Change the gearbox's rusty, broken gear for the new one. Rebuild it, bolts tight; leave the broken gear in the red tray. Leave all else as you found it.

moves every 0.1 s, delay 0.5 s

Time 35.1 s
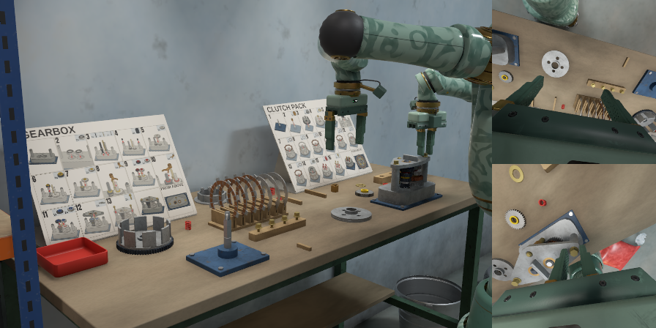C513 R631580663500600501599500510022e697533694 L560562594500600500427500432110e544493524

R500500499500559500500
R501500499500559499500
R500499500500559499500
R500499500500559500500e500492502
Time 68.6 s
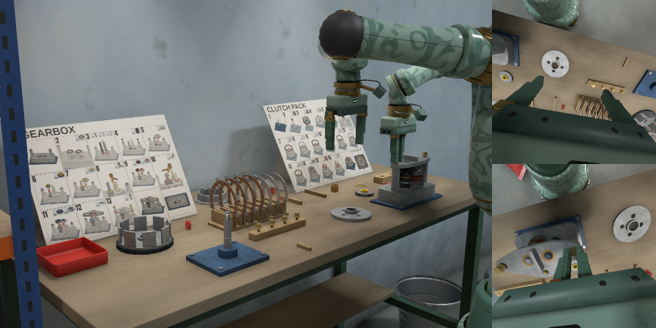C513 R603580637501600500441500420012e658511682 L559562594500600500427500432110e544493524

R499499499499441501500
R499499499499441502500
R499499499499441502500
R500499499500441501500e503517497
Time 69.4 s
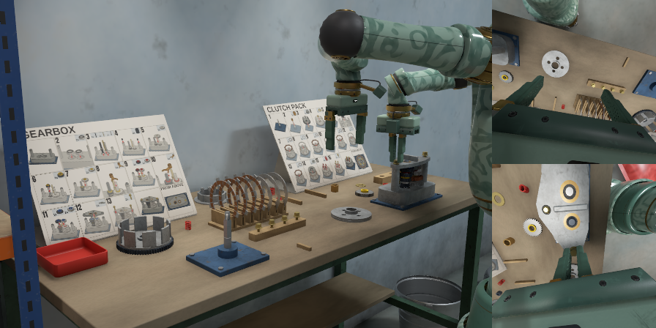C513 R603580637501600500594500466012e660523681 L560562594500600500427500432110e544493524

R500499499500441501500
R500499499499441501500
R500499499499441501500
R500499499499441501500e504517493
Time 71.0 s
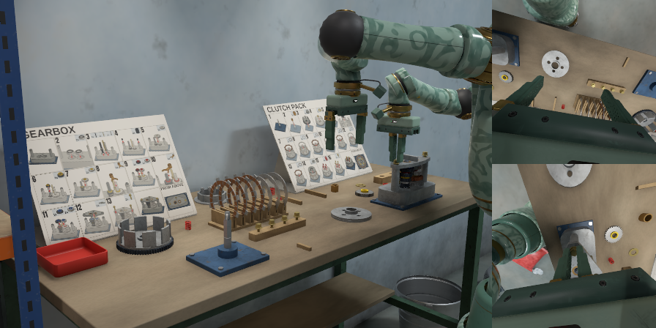C513 R603579637500600500429500570012e663543673 L560562594500600500427500432110e544493524

R501500500500524500500
R500500500500546500500
R500499500500557500500
R500499499500559499500e498486507
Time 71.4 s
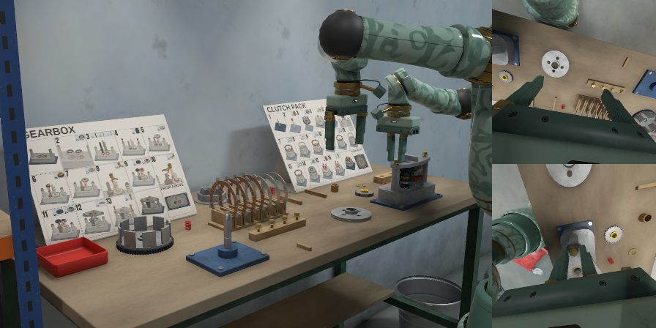C513 R603579637500600500429500570022e663543673 L559562594500600500427500432110e544493524

R501499499500559499500
R501499500500559499500
R501499500500559499500e498487506
R500500500500559499500
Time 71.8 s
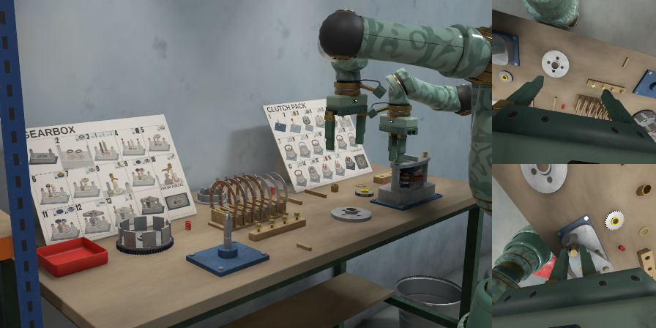C513 R603579637499600500477499597022e663538676 L559562594500600500427500432110e544493524

R500500500500559500500
R500499500500559500500
R501499499500559499500e497486503
R501499499500559499500
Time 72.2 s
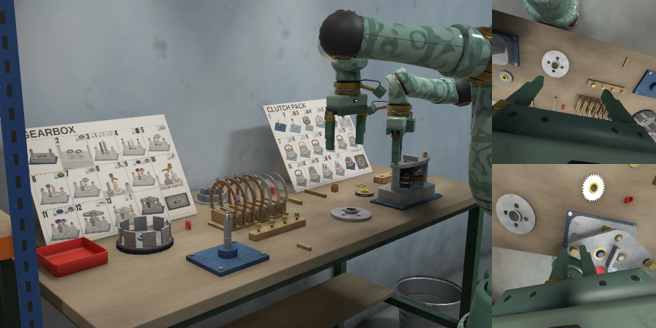C513 R603579637500600500568500573022e662532679 L560562594500600500427500432110e544493524

R500499500500559499500
R500500500500559499500
R501500500500559499500e498487502
R501499499500559499500
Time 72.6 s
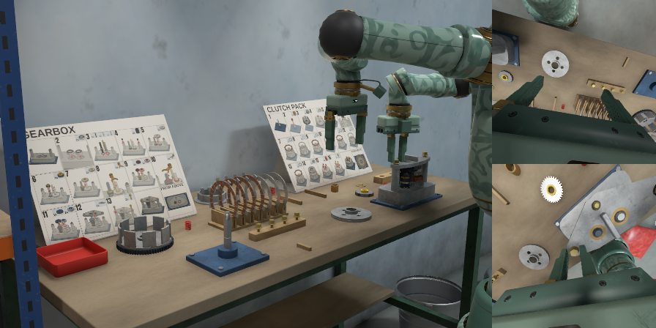C513 R603579637500600500600500495022e661526681 L560562594500600500427500432110e544493524

R501499499500559499500
R500499499500559499500
R500499500500559499500e498487501
R501499500500558500500
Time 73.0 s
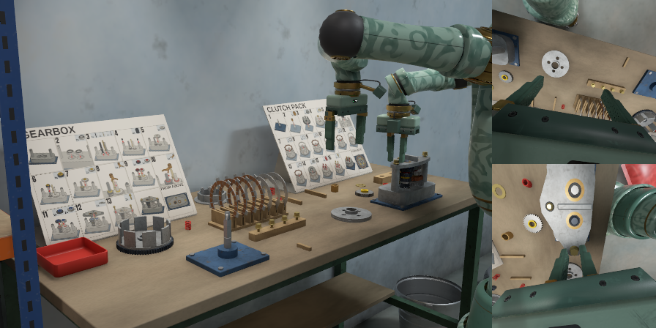C513 R603580637500600501568500427022e660520682 L559562594500600500427500432110e544493524

R501500500500559500500
R500500500500559499500
R500499499500559499500
R501499499500555499478
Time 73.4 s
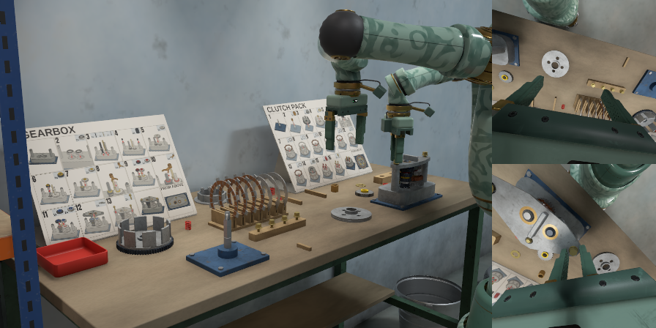C513 R603579637501600500488500401022e658513682 L559562594500600500427500432110e544493524

R501499500500535500500
hold
hold
R500499500500496500500
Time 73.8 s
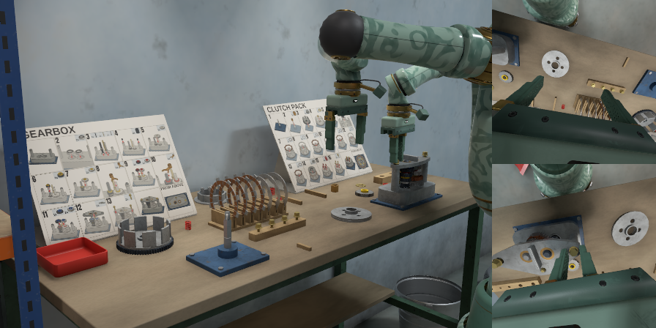C513 R603579637500600500416500445022e657506682 L559562594500600500427500432110e544493524

R500499500500476500500e503511502
R500499500500454501500
R500499500500443501500
R500499500499441501500
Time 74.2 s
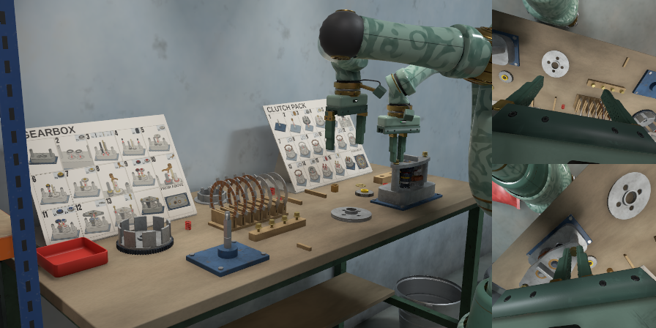C513 R603579637500600500404500473012e656504681 L560562594500600500427500432110e544493524

R499499500499441501500
R499499500500441501500
R499499499500441501500e503517500
R499499499499441501500
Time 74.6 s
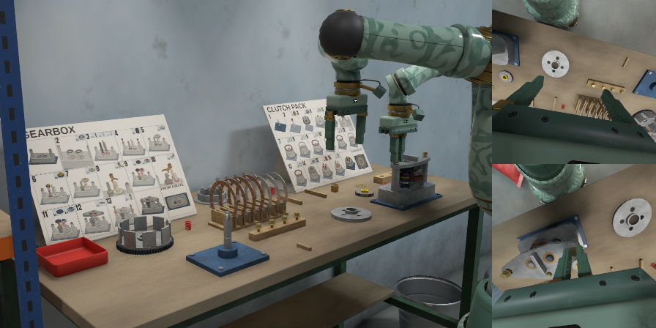C513 R603579637500600500441501419012e657509682 L560562594500600500427500432110e544493524

R499499499499441502500
R499499499499441502500
R499499499500441501500
R499499498500441501500e502517496
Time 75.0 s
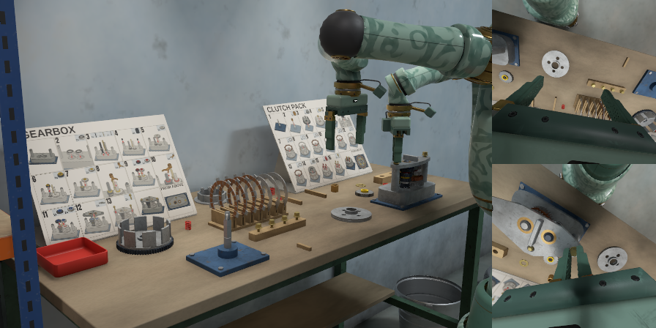C513 R603579637501600501513500401012e659515682 L560562594500600500427500432110e544493524

R499499498499440501500
R499499498499440501500
R500499498499441501500
R500499498499441501500
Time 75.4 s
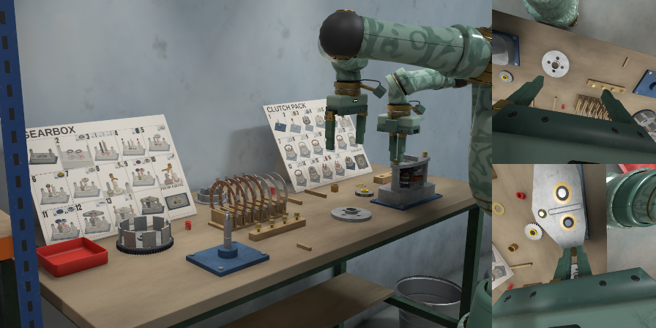C513 R603579637501600501590500456012e660521682 L560562594500600500427500432110e544493524

R500499498499441501500e504518495
R500499498499441501500
R500499498499441501500
R500499499499441501500
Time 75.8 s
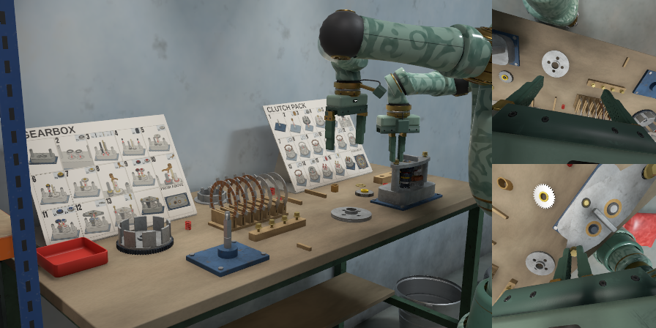C513 R603579637501600501595499530012e661527680 L559562594500600500427500432110e544493524

R501499499499441501500e504517493
R501499499499441501500
R501499499499441501500
R501499500499445501500e502515492
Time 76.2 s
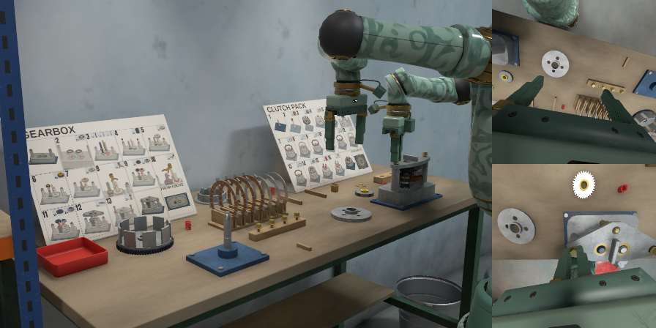C513 R603579637501600501538499592012e662534678 L559562594500600500427500432110e544493524

R500499500500465500500
R500500500500487500500
hold
hold
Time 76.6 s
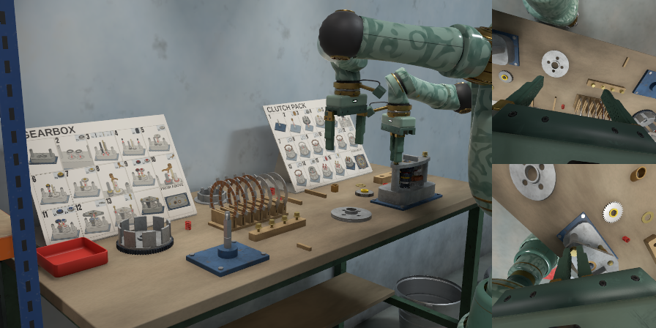C513 R603579637500600500445499584012e663540675 L559562594500600500427500432110e544493524

R500500500500500500510
hold
hold
R501499500
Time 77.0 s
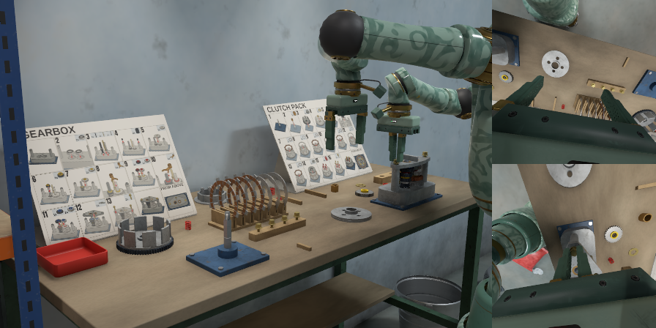C513 R603579637500600500429500570012e663543673 L560562594500600500427500432110e544493524

R501499500500504500500
R501499500500524500500
R500500500500546500500
R500500500500557500500e499487507
R501499500500559499500
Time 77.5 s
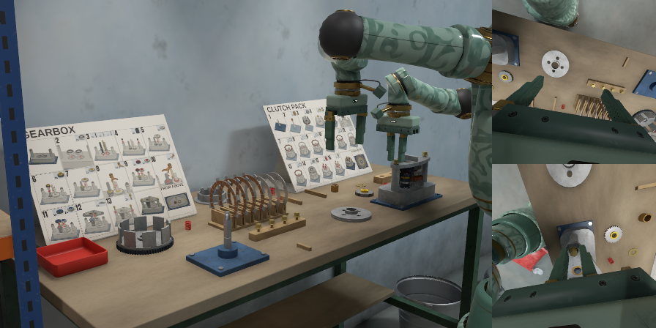C513 R603579637500600500429500570022e663543673 L560562594500600500427500432110e544493524

R501499499500559499500
R500499500500559499500e498486506
R500499500500559500500
R501499500500559500500
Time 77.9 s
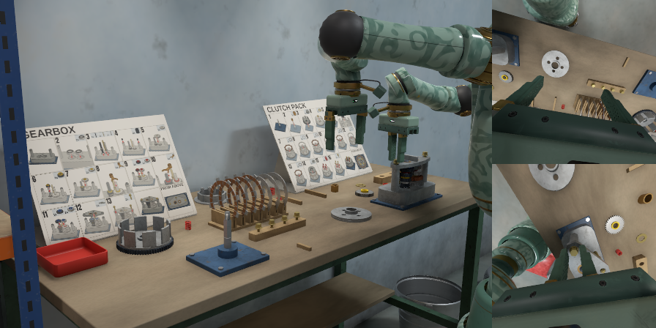C513 R603579637500600500477500597022e663538676 L559562594500600500427500432110e544493524

R501500500500559499500
R500500499500559499500e496487504
R500499499500559499500
R501499499500559499500
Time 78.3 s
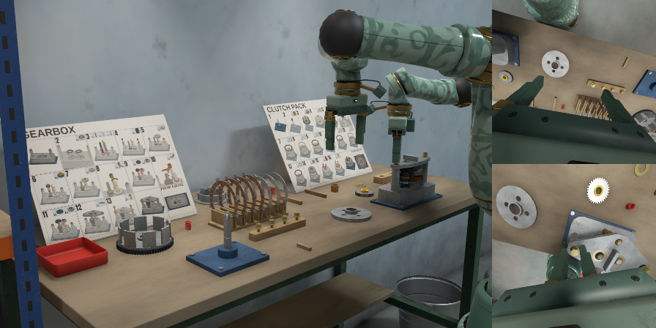C513 R603579637500600500560500580022e662532679 L559562594500600500427500432110e544493524

R501499500500559499500
R501499500500559499500e498487502
R500499500500559499500
R500500499500558499500
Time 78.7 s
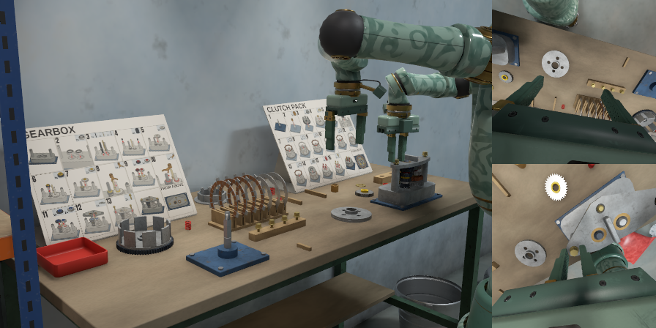C513 R603579637500600500600500506022e661526681 L559562594500600500427500432110e544493524

R500499500500558499500
R501499500500559499500
R501499500500559500500e499489501
R501500499500559500500
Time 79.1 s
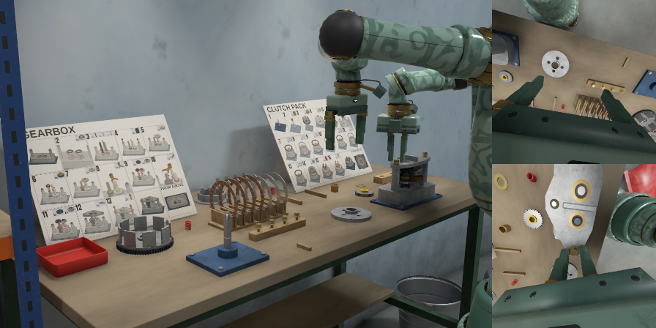C513 R603579637500600500568500427022e659519682 L560562594500600500427500432110e544493524

R500500500500559499500
R500499500500559499500
R500499500500559499500
R501499499500555499478
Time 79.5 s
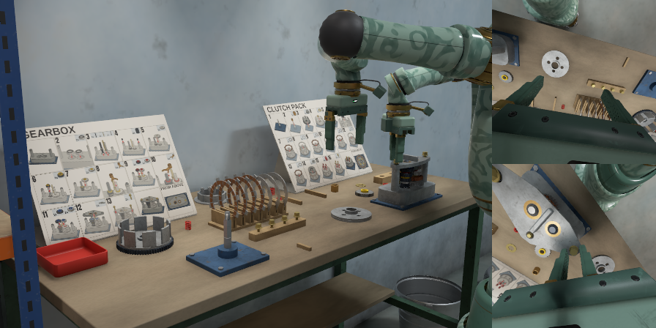C513 R603579637501600500499500400022e658513682 L559562594500600500427500432110e544493524

R501499499500535500500
hold
R500499499500502500500
R500499499500496500500
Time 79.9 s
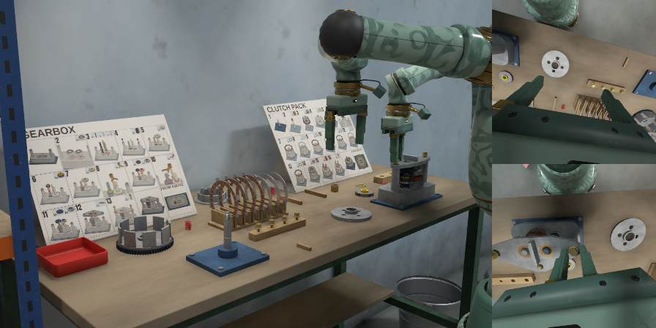C513 R603579637500600500423500436022e657506682 L559562594500600500427500432110e544493524

R500499499500475501500
R500499499499453501500
R500499499499443501500e505520503
R500499499500441501500
